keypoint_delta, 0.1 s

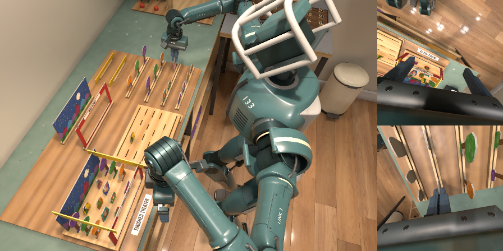R -32 928 1054, 0 100 0, -96 0 26, 2. L -32 718 290, 0 100 0, -1 0 -100, 110. Base. Camera 1046, 3 81 58, 100 -4 0

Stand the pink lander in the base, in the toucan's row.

R480483454496501501504501498 L500500500 B500500500
